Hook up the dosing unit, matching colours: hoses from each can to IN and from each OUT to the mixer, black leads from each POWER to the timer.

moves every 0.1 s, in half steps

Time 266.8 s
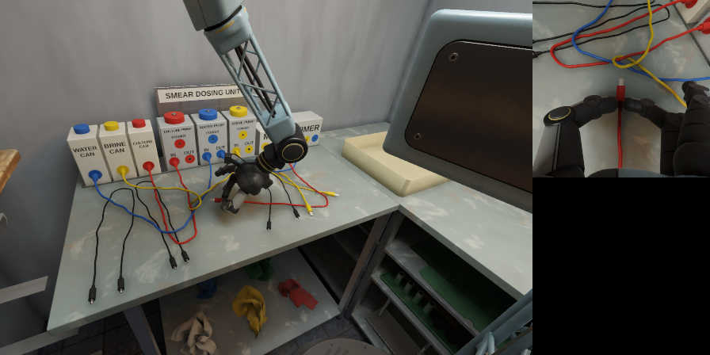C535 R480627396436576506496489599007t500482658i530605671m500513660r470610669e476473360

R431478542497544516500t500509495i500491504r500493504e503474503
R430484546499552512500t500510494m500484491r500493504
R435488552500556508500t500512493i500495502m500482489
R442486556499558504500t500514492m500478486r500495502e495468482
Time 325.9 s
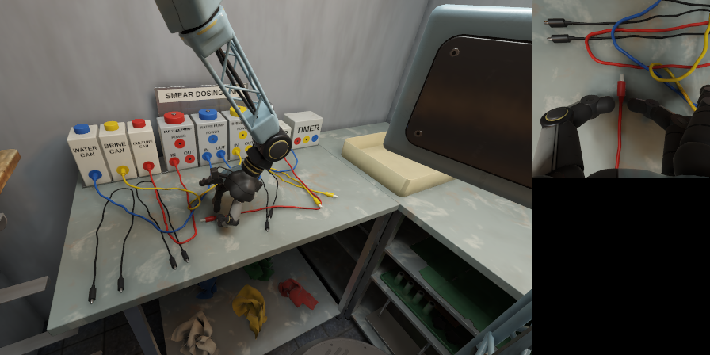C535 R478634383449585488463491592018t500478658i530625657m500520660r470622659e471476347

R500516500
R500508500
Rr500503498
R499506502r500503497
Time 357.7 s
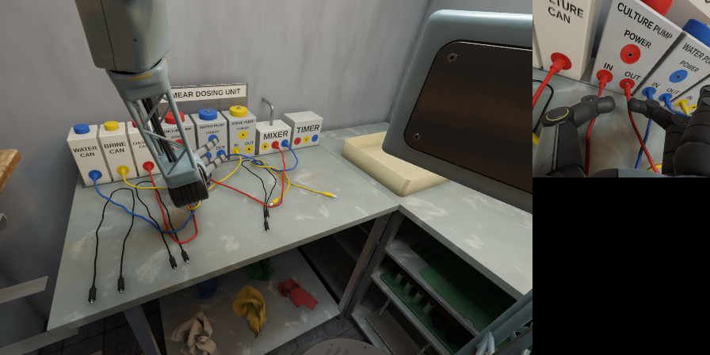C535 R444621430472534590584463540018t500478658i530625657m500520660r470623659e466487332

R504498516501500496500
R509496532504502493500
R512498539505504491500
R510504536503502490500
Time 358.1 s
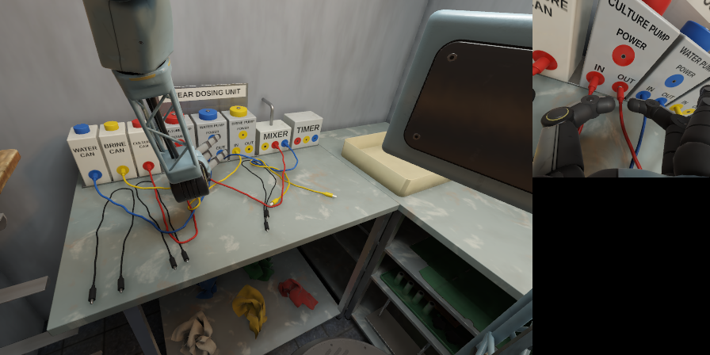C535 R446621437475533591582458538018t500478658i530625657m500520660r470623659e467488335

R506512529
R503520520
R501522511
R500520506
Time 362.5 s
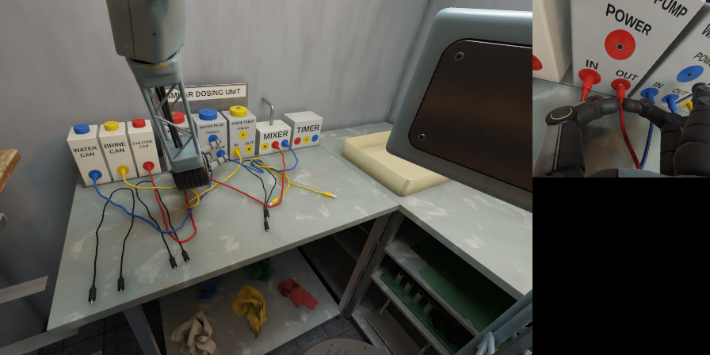C535 R446626441476543587585467540003t500485656i530617663m500512659r470621661e470487343

R489502530
R490500533t500507498i500497502m500486495r500499501
R490496533i500499501
R489494532
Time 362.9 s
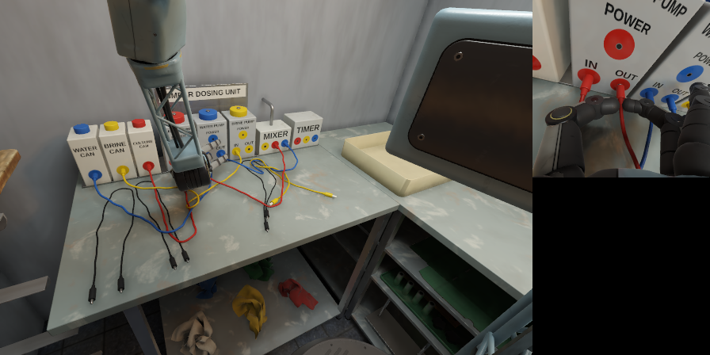C535 R446626442476543587585467541003t500485656i530615665m500512659r470619662e470487344

R485494531t500508498i500499501m500484494
R483494530t500509498i500501499r500499501
R483496530m500483493
R487498532
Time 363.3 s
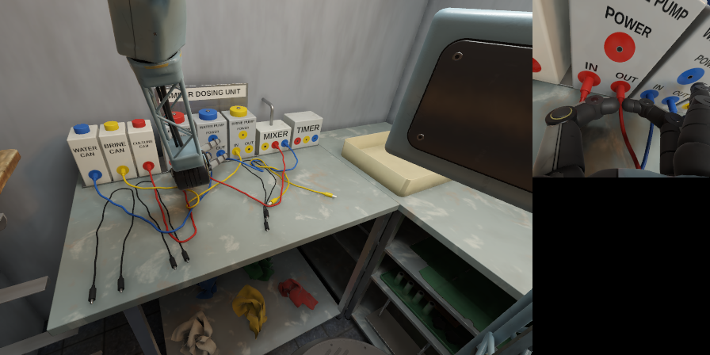C535 R446626442475543587585467541003t500485656i530616664m500511659r470619662e470487344

R495500517t500511496i500498501m500482491r500498501
R497500510e499504496
R498500508t500512495i500496503m500481490r500498502
Rt500512494i500496503m500481489r500494504
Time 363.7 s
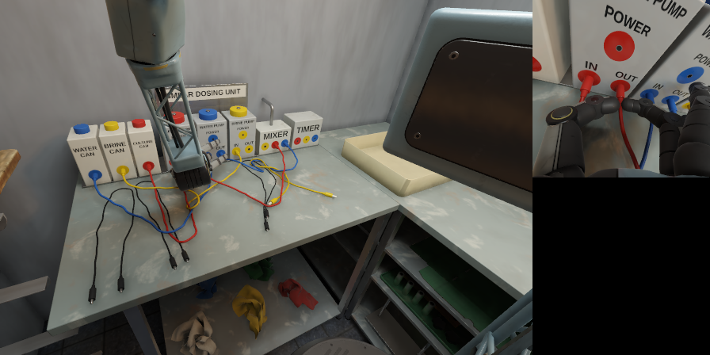C535 R446626442475543587585467541002t500485658i530613666m500510661r470618663e469487343

Ri500496503m500480488r500493505
Rt500513493m500479487r500495504
Rr500493505
hold
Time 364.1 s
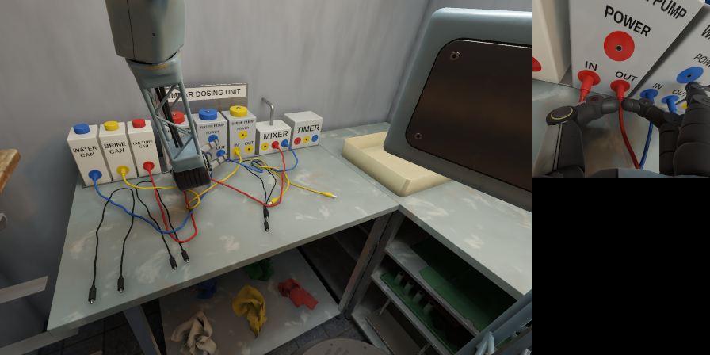C535 R446625442475543587585467541002t500485658i530610668m500510661r470615665e469487343

R498500506t500509495i500503498m500486490r500497502
R499500502t500500498i500510493m500499496r500506495
R499502502t500494500i500513490m500508499r500510492
Rt500493501i500511491m500510500r500511491
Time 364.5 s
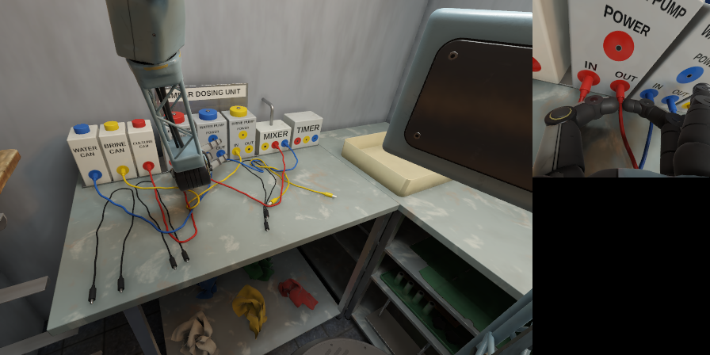C535 R446626442475543587585467541007t500483657i530620661m500513659r470619662e470487343

R500498500t500492501m500510501r500510491
R501496496t500493501i500503497m500505500r500508492
R504484487504502501500t500494501m500501500r500507494
R514470475505502504500t500495501
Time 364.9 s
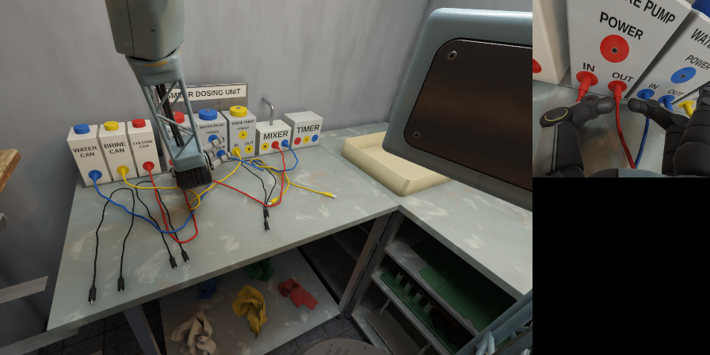C535 R447623441475542587586468540019t500478657i530624657m500520660r470627654e469485343

R539464466510502507500
R571464464518502509500t500500501r500498502e489504466
R597468466524502511500t500502500r500497503e490528462
R612470466527502514500t500503500r500497503
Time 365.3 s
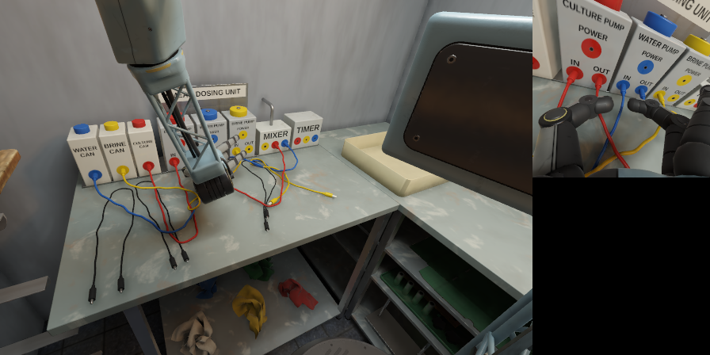C535 R463615433473528592588469535020t500476658i530625657m500520660r470626655e467485336

R622472467527502514500r500498502
R624476470525504514500e503558484
R621478473520512510500e504546493
R614482475513526506500e505522506
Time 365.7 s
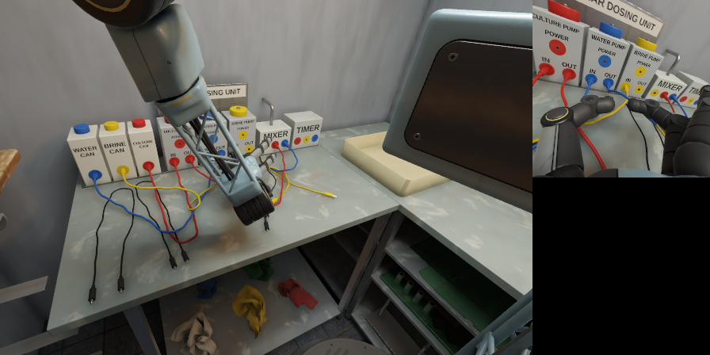C535 R490610427477512597592472525018t500478658i530625657m500520660r470625656e467494333

R601486482505544506500e505484526
R585490487497560503500
R571494492491570504500
R562498493488574505500
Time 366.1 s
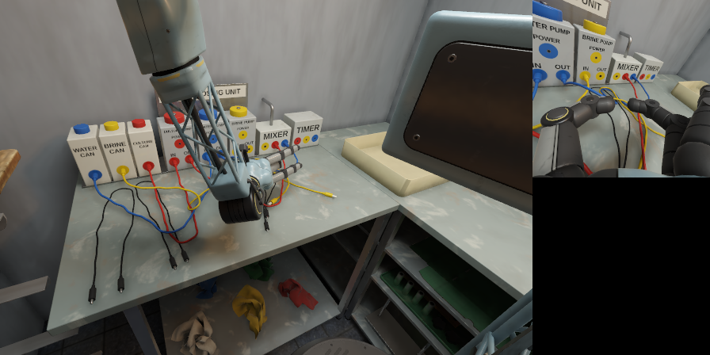C535 R508608424520515597595475484018t500478658i530625657m500520660r470625656e469486343

R557500498485576508500
R556502502482576511500
R555504506482574513500
R557506506481572515500
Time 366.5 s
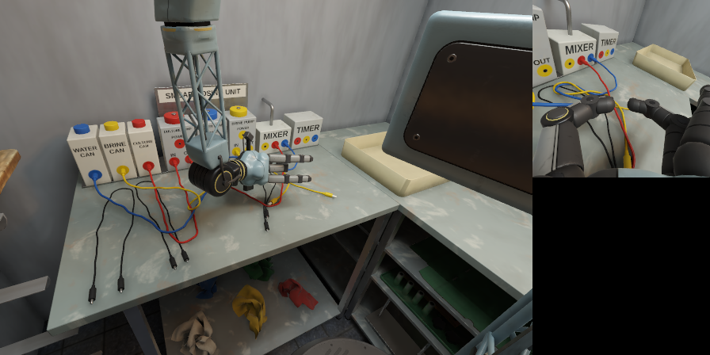C535 R521609423565529570576477439018t500478658i530625657m500520660r470625656e479474365

R554506508484570520500
R554508509485570523500
R553510511487568523500
R552510513491566524500e590474591
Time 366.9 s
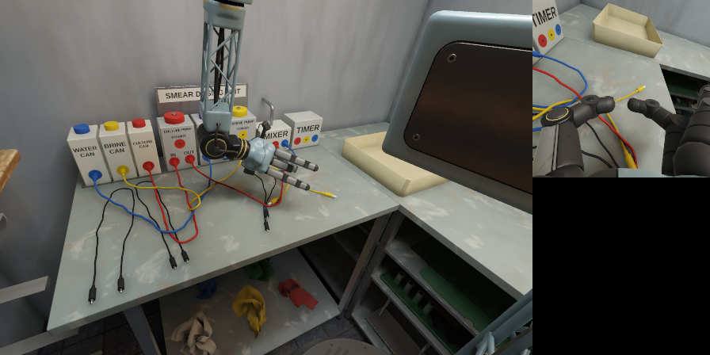C535 R533612424584547529542480411018t500478658i530625657m500520660r470625656e497467388

R550510513495564526500e594476584
R549512510496564528500e606478585
R555514512498564529500e619480585
R556512514502566528500
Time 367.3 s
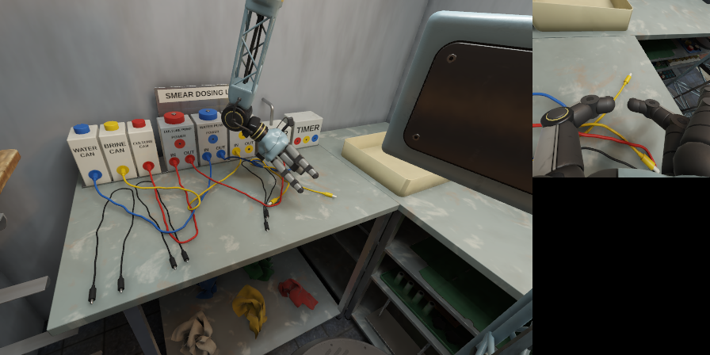C535 R544615425577563490500483401018t500478658i530625657m500520660r470625656e518462406

R557516512505566524500
R557520511507566519500
R552522509506558514500
R540524505504540509500
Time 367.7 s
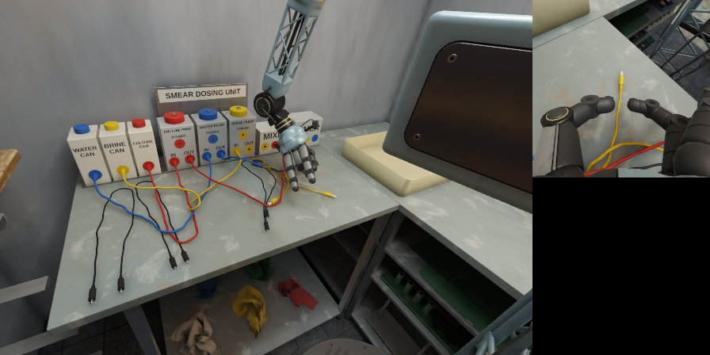C535 R555619427558572463460486410018t500478658i530625657m500520660r470625656e543462418

R523520500503524505500e558518523
R508514500501512502500
R504506501
hold
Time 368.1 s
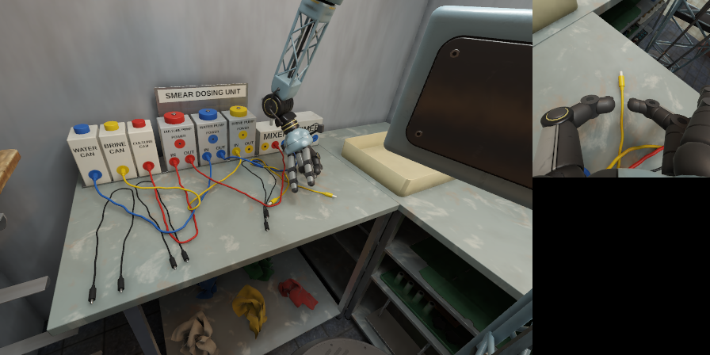C535 R557622426554574459453486413018t500478658i530625657m500520660r470625656e551464421

hold
hold
R516514488503496503500
R533528474507490506500
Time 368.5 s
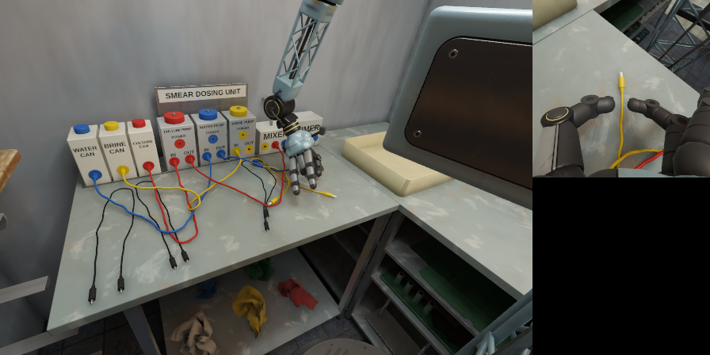C535 R559624425554575461455487412018t500478658i530625657m500520660r470625656e551464421

R541534466508488509500
R536536469508488509500
R525536478505492506500
R512534487
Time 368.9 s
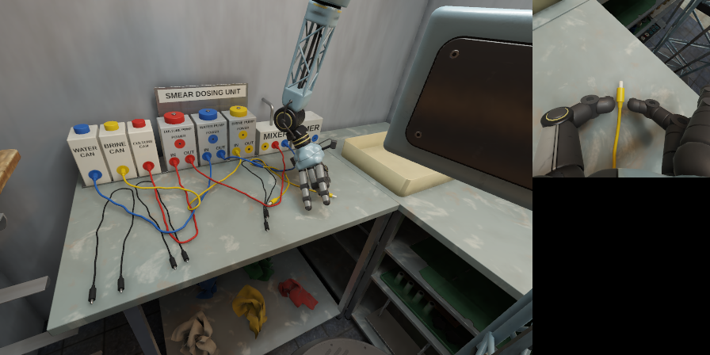C535 R566632419553579468462489408018t500478658i530625657m500520660r470625656e551464421

R504528495501500502500
R501520498
R500510500
R500506500
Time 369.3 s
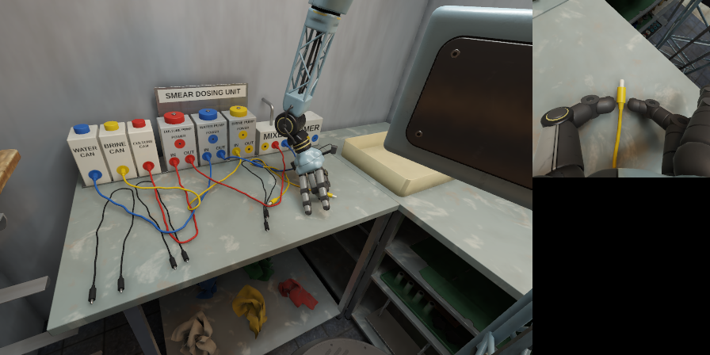C535 R566635419552579469462489408017t500479657i530625657m500520660r470625656e551468422

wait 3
R499506498t500501501m500497500
Rt500503501m500495500
hold
Rt500503501m500495500
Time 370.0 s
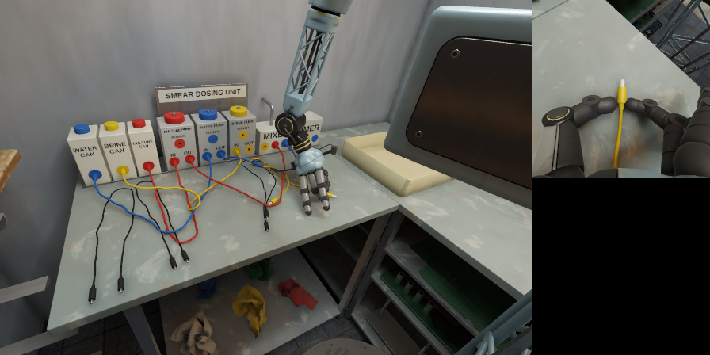C535 R567636419552580469462490408012t500481657i530625657m500516660r470625656e551468422

Rt500503501m500500501
Rm500501500
Rt500499501
Ri500498502m500496498r500498502
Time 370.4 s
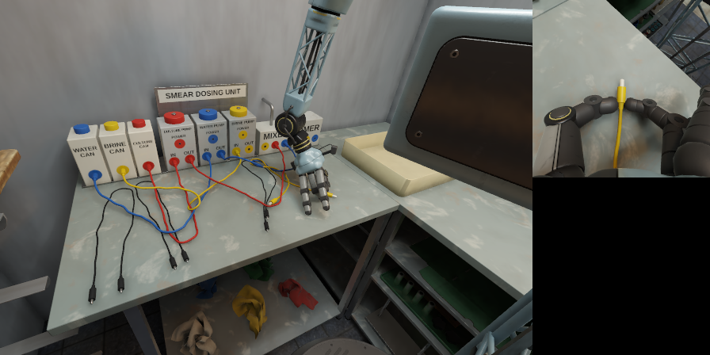C535 R566636419552580469462489408010t500483657i530625657m500516660r470625656e551468422

R499502496t500500499i500493506m500493498r500493506
R499488498t500501500i500493506m500494498r500493506
R499468498498498499500
R500450500t500504499i500496503m500495498r500495504
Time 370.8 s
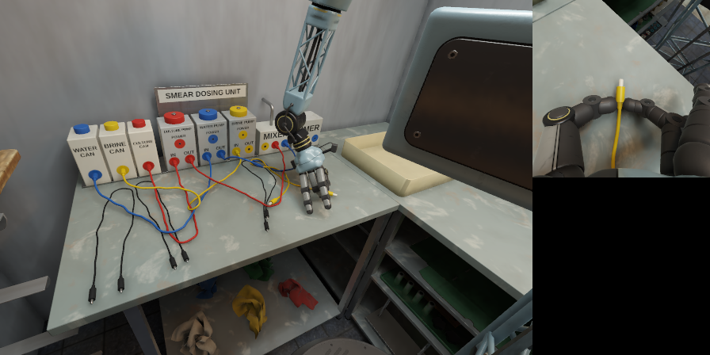C535 R566633419552579469463489408008t500481657i530618662m500513659r470619662e551465421

R501444502500496500500i500495503r500495504
R507454510499488498500t500505498i500494504m500494497r500494505
R511470520497478495500t500506497i500492505m500492496r500494504
R514490531496464491500i500493505
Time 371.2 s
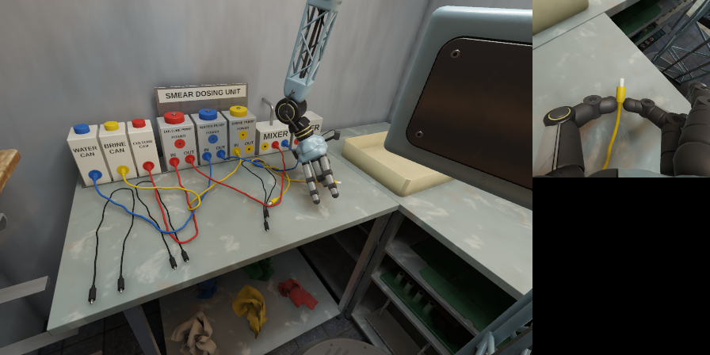C535 R568623421556579474471489405007t500482658i530612667m500513660r470613667e550456420

R517504542497452489500t500507497i500492505m500491496
R513512548496444491500t500507496i500492505m500490495r500494503e428518475
R507512548498442491500t500508496i500493504m500489495r500493504e422514469
R499508548500440492500i500496502m500488494r500493504
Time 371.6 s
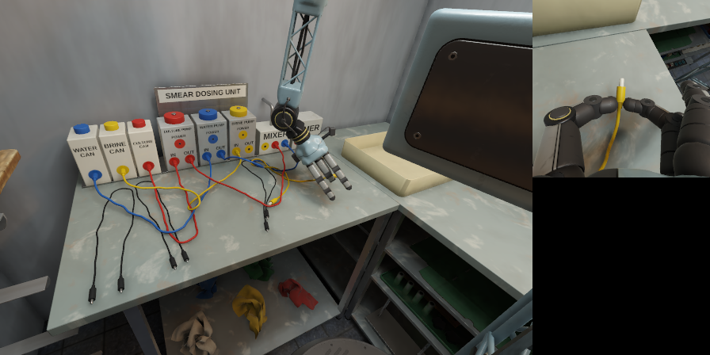C535 R571624431567574496508487401007t500482658i530603672m500513660r470606670e537459415

R490502547502440494500t500509495i500499500m500487493
R483498549502440494500i500502499m500486493r500499501
R481496551501440496500t500510494m500485492r500501499
R480496548501440496500i500503499m500484491
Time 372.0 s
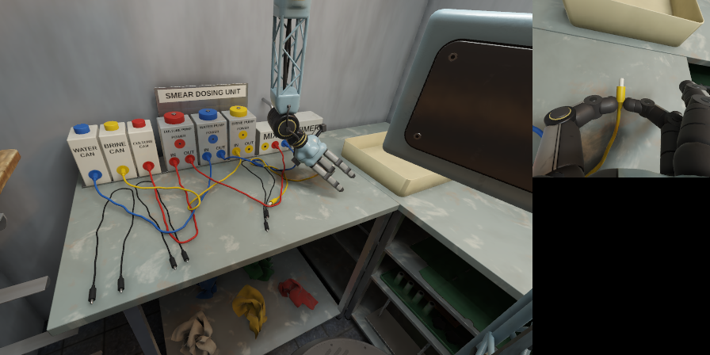C535 R568624443565571526550485414007t500483658i530603672m500513661r470603672e521460407

R478494546501444498500t500511494
R478494539501448498500m500483490e436508454
R479494536500452500500e445512459
R476496531500454500500t500512493i500498501m500482489r500499501
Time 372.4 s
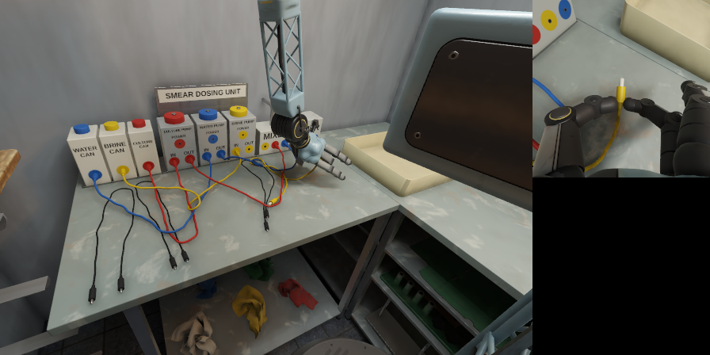C535 R563623453551571549578484440007t500483658i530605672m500513661r470604671e509461398

R474494526500454500500e510494507
R470494525500452500500t500513492i500498501m500480488r500498502e553482539
R462494524500450500500i500497501r500497502e566480546
R451492525499444502500t500514491m500479487e551484534
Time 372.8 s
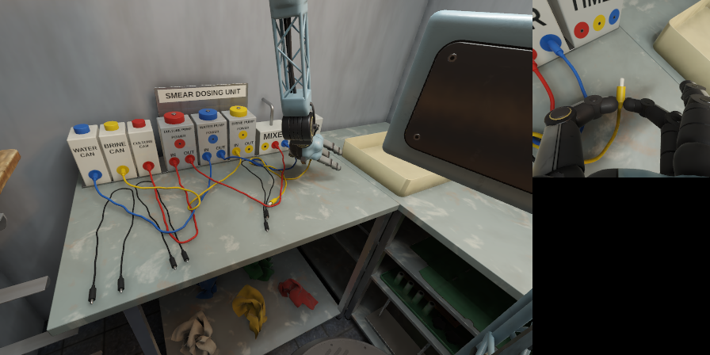C535 R558622458535571561593483467007t500483658i530603673m500513661r470603672e515459403

R444492521498440501500i500497501m500478486r500497501
R443496517496440501500
R442500514496442501500t500515490i500497501m500477485r500497501
R438500513494444500500
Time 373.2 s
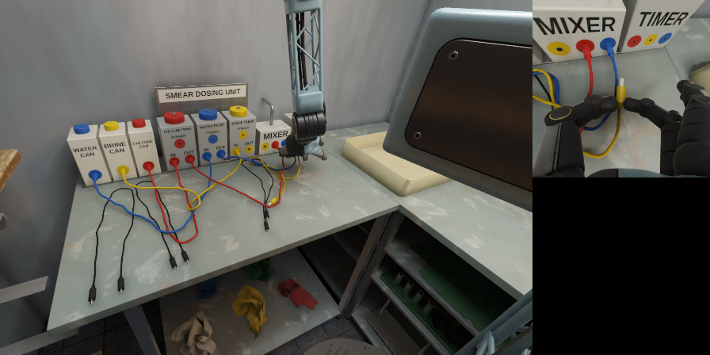C535 R545621463507572569598482509007t500483658i530599674m500513661r470599674e522456407

R428504517492452498500t500516490i500497502m500476484r500497501
R422508519490464497500e499492498
R423514521488478497500i500498501r500497501
R432518520491490495500
